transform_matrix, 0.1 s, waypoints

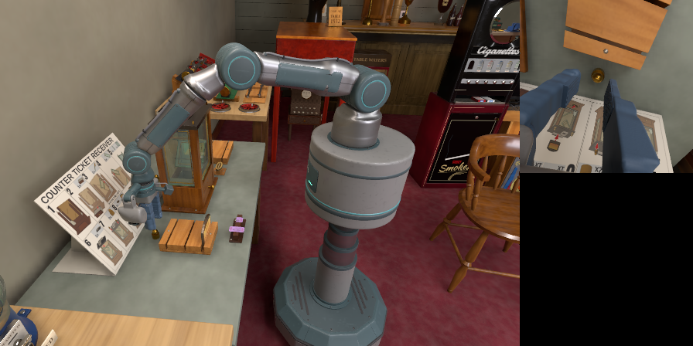R 708 160 68, 0 0 -100, 14 99 0, 38. Base. Camera 414 949 743, -6 -85 -52, -100 5 2
matrix: -0.990 0.138 0.003 0.708 0.138 0.990 -0.001 0.160 -0.003 -0.001 -1.000 0.068; gripper: 0.038
base: 0.000 0.000 0.000

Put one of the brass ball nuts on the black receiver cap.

matrix: -0.991 0.135 0.000 0.708 0.135 0.991 -0.007 0.159 -0.001 -0.007 -1.000 0.039
base: -0.001 -0.001 0.000
